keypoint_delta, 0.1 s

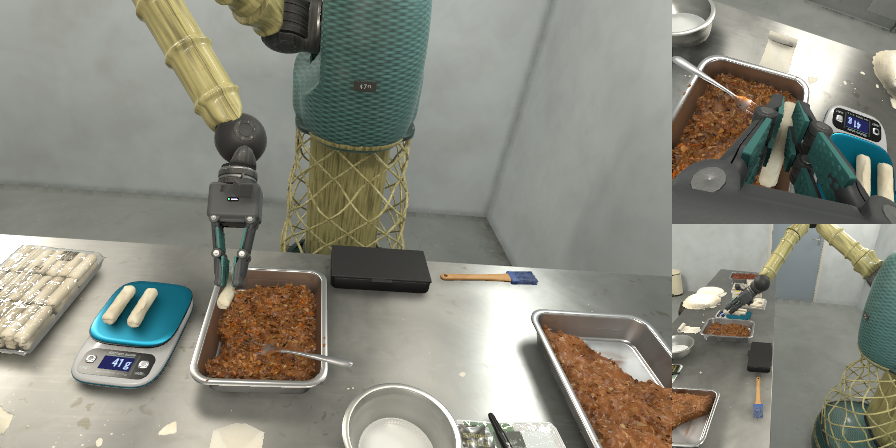R -129 465 556, 3 70 -72, -100 3 -2, 12. Camera 598, 4 54 84, 100 -8 0

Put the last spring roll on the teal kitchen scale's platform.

R450504510492501500501500501
